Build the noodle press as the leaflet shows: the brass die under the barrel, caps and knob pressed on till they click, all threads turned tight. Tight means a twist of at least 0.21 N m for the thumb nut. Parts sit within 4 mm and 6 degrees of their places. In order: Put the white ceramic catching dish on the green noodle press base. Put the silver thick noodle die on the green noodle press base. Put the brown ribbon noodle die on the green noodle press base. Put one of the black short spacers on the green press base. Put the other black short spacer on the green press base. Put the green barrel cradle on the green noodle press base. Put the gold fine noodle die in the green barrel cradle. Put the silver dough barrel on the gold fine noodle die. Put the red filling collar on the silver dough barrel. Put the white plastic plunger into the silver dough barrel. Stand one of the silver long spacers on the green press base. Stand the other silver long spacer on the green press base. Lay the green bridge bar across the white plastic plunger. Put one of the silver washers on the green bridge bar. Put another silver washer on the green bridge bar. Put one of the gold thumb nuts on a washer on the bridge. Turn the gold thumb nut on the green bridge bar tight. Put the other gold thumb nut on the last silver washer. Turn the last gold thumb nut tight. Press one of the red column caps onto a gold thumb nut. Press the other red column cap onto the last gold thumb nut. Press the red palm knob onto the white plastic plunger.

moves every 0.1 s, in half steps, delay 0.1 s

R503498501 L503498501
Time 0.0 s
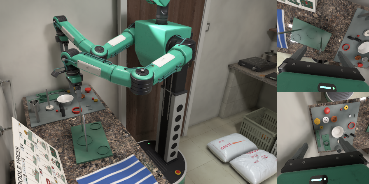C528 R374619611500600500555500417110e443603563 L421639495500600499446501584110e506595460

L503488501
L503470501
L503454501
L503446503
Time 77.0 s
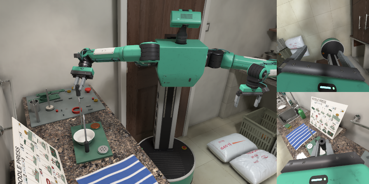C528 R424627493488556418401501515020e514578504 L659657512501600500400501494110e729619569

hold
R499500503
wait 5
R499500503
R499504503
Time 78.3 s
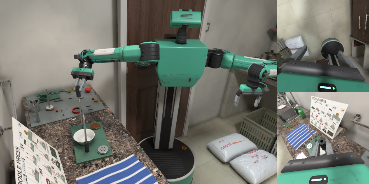C528 R424629493488556418401501515020e514577504 L659656512501600500400501494110e729619569

R499508503
R499508503
R499508503
R499508503
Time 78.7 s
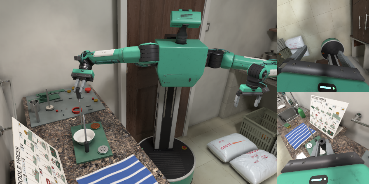C528 R424631493488556418401501515020e514579504 L659657512501600500400501494110e729619569

R499506503
hold
hold
hold
R499524503
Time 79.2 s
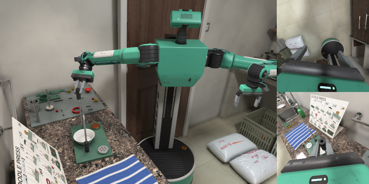C528 R424632493488556418401501515020e513579504 L659657512501600500400501494110e729619569

R499546503
R497536503
hold
hold
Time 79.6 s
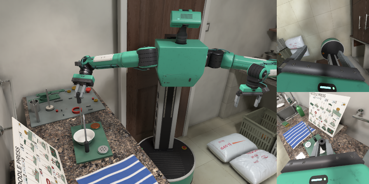C528 R424639493488556418401501515020e511583502 L659657512501600500400501494110e729619569

hold
R499508503
R499524503
R499544503
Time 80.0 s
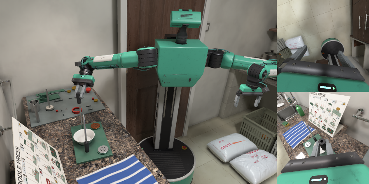C528 R424639493488556418401501515020e511584502 L659656512501600500400501494110e729619569

R499560503
R499568503
R499572503
R499576503
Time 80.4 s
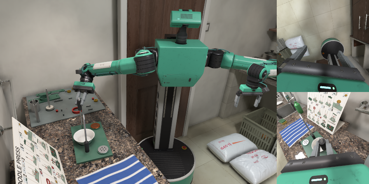C528 R424652493488556418401501515020e509591500 L659657512501600500400501494110e729619569

R497576503
R499576503
R499574503
R497572503
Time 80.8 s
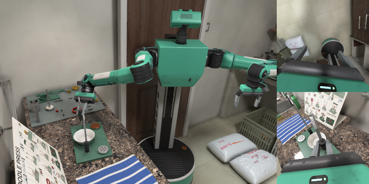C528 R424671493488556418401501515020e504605497 L659657512501600500400501494110e729619569

R497568503
R497558503
R497542503
R497526503
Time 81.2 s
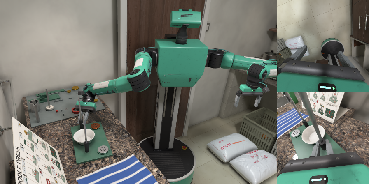C528 R424683493488556418401501515020e502613497 L659657512501600500400501494110e729619569

hold
hold
R497498503
hold
R497498503500500500540
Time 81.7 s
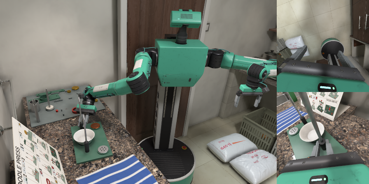C528 R424687493488556418401501515020e502615497 L659657512501600500400501494110e729619569

R497498503500500500540
R497498503500500500540
R501498502500500500540
R501498502500500500529
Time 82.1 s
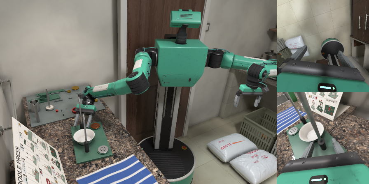C528 R424687493488556418401501515074e501615497 L659656512501600500400501494110e729619569

hold
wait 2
R501492510
R503482524e494476500
R504464532e480446504
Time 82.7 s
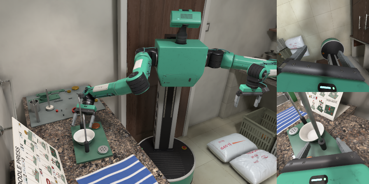C528 R424686494488556418401501515093e501615497 L659657512501600500400501494110e729619569

R502444533e487438504
R485438538506496498500e472438511
R457448551516488497500e441444519
R437460560520484496500e428472518
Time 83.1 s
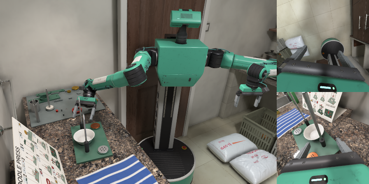C528 R423676501489557419401501514093e496603498 L659657512501600500400501494110e729619569

R429466566522482497500e420474525
R427470569523482499500e419476530
R428468571523482499500e421470535
R428468571523482501500e427478535
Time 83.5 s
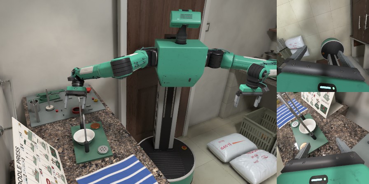C528 R409668515500570429400501501093e478596504 L659656512501600500400501494110e729619569

R428468571523482501500e429472541
R428470571523482501500e435482539
R427470569522482504500e438484543
R427468569523482505500e442484543
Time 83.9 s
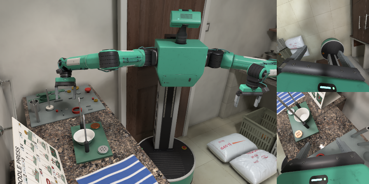C528 R393662530509582443401502487093e462591513 L659656512501600500400501494110e729619569

R428468571523482505500e446498540
R428468571521482506500
R426468571521482508500
R426468571521482508500
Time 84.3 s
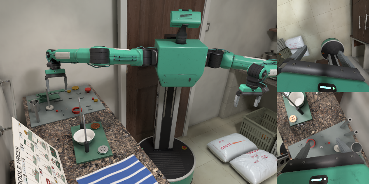C528 R376655545512590459404501474093e448590523 L659656512501600500400501494110e729619569

R426468571521482508500e452494553
R426466571522482510500e453488557
R426464571521482512500e454506552
R425472574521482512500
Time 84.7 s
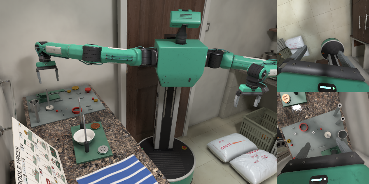C528 R359648560511597476408501460093e437591535 L659656512501600500400501494110e729619569

R422482573521482512500
R425504570519484513500
R434536563516484512500
R450564547512488511500
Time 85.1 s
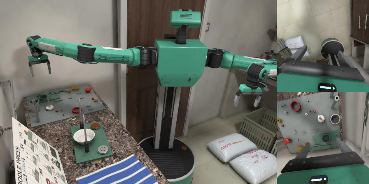C528 R342645576505600493414501449093e426596548 L659656512501600500400501494110e729619569

R471586528507494508500
R487596512504498505500
R497598505
R501590504
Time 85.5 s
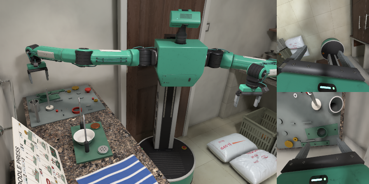C528 R334663583501600500418500443093e422604553 L659656512501600500400501494110e729619569

R503580503
R503562503
R503544501
R503526501
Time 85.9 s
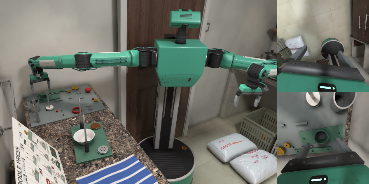C528 R334682583500600500418500443093e421610554 L659656512501600500400501494110e729619569

hold
hold
hold
hold
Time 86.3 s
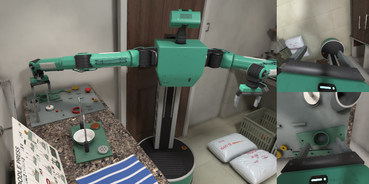C528 R334685583500600500418500443093e420611554 L659656512501600500400501494110e729619569

R503498501
R504496501
hold
hold
hold
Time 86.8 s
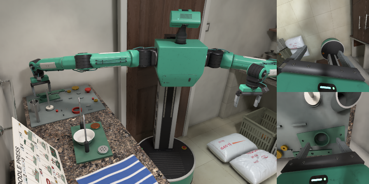C528 R335685583500600500418500443093e420611554 L659656512501600500400501494110e729619569

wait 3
R506510506
R507522508499500498500
R507530508
R504534507
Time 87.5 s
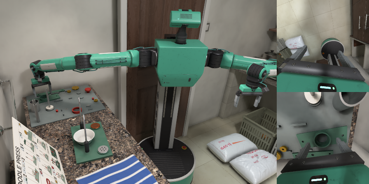C528 R335689583501600500418501443093e420611554 L659656512501600500400501494110e729619569

R506530505
R503522503
R503510501
hold
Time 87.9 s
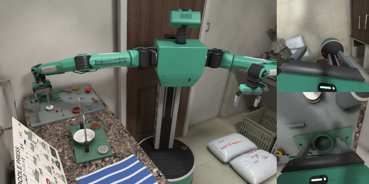C528 R336695584501600500418501443093e419614556 L659656512501600500400501494110e729619569

hold
hold
R503498501498500501460
R501498502498500501460
R501496504500502500460
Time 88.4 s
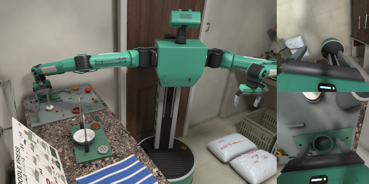C528 R336695584501600499418500443080e419614556 L659656512501600500400501494110e729619569

R503496503500500500490
R503496503500500500490
R503496503500500500490
hold
R501496502
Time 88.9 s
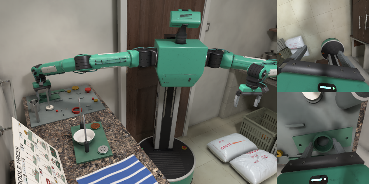C528 R336695584501600499417500444067e419614556 L659656512501600500400501494110e729619569

hold
hold
hold
R503476501
R503454501e505492488
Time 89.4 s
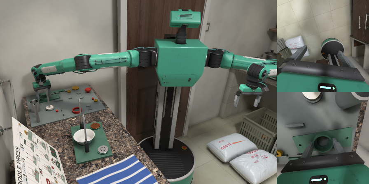C528 R336695584501600499417500444067e420613556 L659656512501600500400501494110e729619569

R503430501e508484485
R503412501e510476484
R504398501
R510392497500502500500
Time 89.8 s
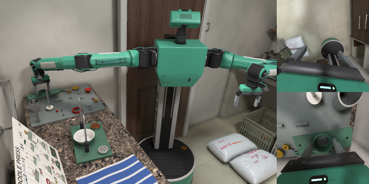C528 R336682584501600499417500444067e421610553 L659656512501600500400501494110e729619569

R519392486500508500500
R530396474500514500500
R544410459500520500500
R557424447500526500500
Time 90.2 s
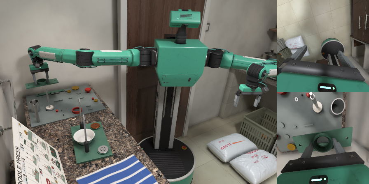C528 R339659581501600499414500449067e425601547 L659656512501600500400501494110e729619569

R566440437502532499500
R573456431499534498500
R576468428499536498500
R577472425500536500500e573498427
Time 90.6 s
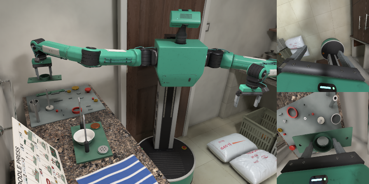C528 R353646567500600499405500469067e438595532 L659656512501600500400501494110e729619569

R577474425502536499500e578504429
R579474425501536497500e579502438
R579474425499536498500
R578474427500536500500
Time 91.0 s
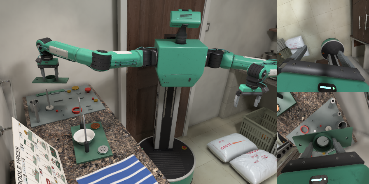C528 R369640550500600499400500497067e455595517 L659656512501600500400501494110e729619569

R578474427500536500500
R577476425500538500500
R577476425499538498500
R577476425499536498500e590478474
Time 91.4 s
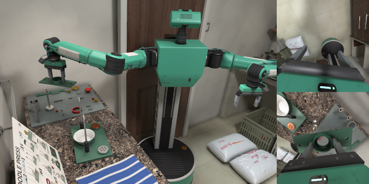C528 R386635534499600499403500525067e473595506 L659656512501600500400501494110e729619569

R575474426500536500500e590478478
R576472428500536500500e586490481
R578474427499536498500e587478490
R577474425499536498500e586478494
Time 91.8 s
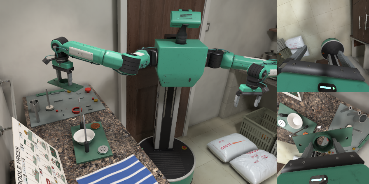C528 R403630517499600499414500551067e493592501 L659656512501600500400501494110e729619569

R575472426500536500500e580490496
R575472426500536500500e580482502
R575474424500536500500e577482505
R575476426500536500500
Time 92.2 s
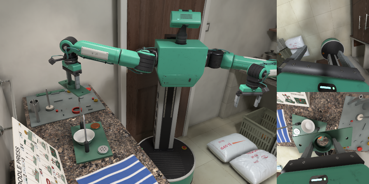C528 R420625500500600500431500573067e511587501 L659657512501600500400501494110e729619569

R573486427497536499500e564500505
R570500430497534499500e559494509
R557522442500528500500e549512503
R542540460500520500500e537532497
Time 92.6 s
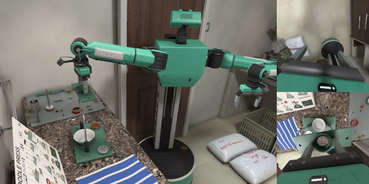C528 R436623484500600499454500589067e525586502 L659657512501600500400501494110e729619569

R521544479499512498500e520528496
R506536494
R501518502
hold
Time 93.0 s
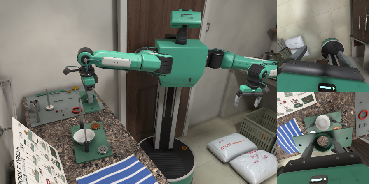C528 R443632477500600500463500593067e531591502 L659657512501600500400501494110e729619569

hold
hold
R499498503
hold
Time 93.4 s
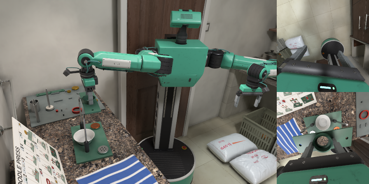C528 R443632478500600500463500593067e531592502 L659657512501600500400501494110e729619569

R497498503
R495498504
hold
R499498503
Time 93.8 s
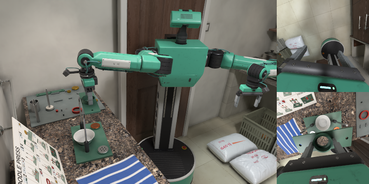C528 R442633478500600500463500593067e530592502 L659657512501600500400501494110e729619569

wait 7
R499496503
hold
hold
R487496500
R474496498
R463498497498502501500
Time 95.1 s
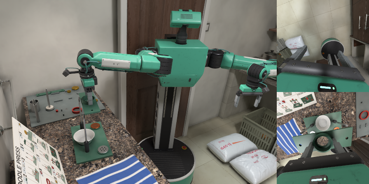C528 R442633477500600500463500593067e530592501 L659657512501600500400501494110e729619569

R460500498
R466498498
R475498500
R488496502
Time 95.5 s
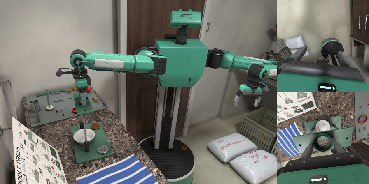C528 R433633476500600499463501593067e521592500 L659656512501600500400501494110e729619569

R497496503501500502500
R501496502
hold
hold
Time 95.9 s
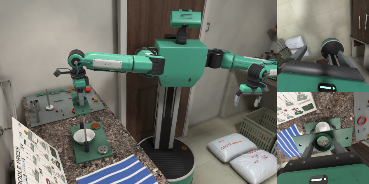C528 R432633476499600499464500593067e521592500 L659657512501600500400501494110e729619569

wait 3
R499498503
R499502503499500498500
R499506504
R501506504
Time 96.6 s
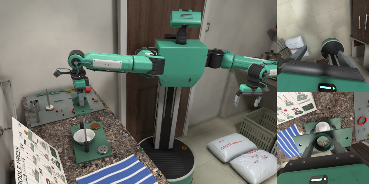C528 R432634476500600499464500593067e521592500 L659657512501600500400501494110e729619569

R501506502
R501506502
R499506503
R499506503
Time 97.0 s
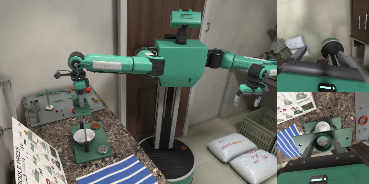C528 R432636476500600499464501593067e521593500 L659657512501600500400501494110e729619569

R499506503
R499506504
R499504504
hold
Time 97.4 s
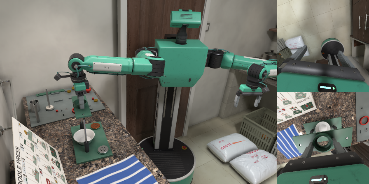C528 R432638476500600499464501593067e521594500 L659657512501600500400501494110e729619569

hold
hold
R499520503
R499540503
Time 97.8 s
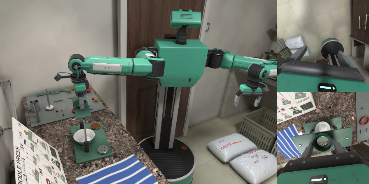C528 R432639476500600499464501593067e521594500 L659656512501600500400501494110e729619569

R501530502
R501508502
hold
hold
